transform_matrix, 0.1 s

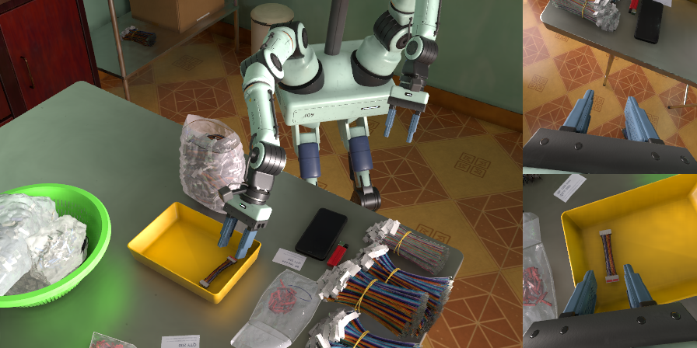R 585 -460 51, 34 -44 -83, -79 -62 0, 43. L 358 24 130, 46 -33 -83, -58 -82 0, 49. Camera 1445 -579 1029, -74 16 -66, 21 98 1
right matrix: 0.512 -0.788 0.343 0.585 -0.654 -0.616 -0.439 -0.460 0.557 0.000 -0.830 0.051; gripper: 0.043
left matrix: 0.675 -0.578 0.459 0.358 -0.476 -0.816 -0.327 0.024 0.563 0.002 -0.826 0.130; gripper: 0.049

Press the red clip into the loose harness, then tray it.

right matrix: 0.512 -0.788 0.342 0.563 -0.654 -0.616 -0.439 -0.434 0.557 0.001 -0.831 0.111; gripper: 0.045
left matrix: 0.675 -0.578 0.459 0.357 -0.476 -0.816 -0.327 0.024 0.563 0.002 -0.826 0.130
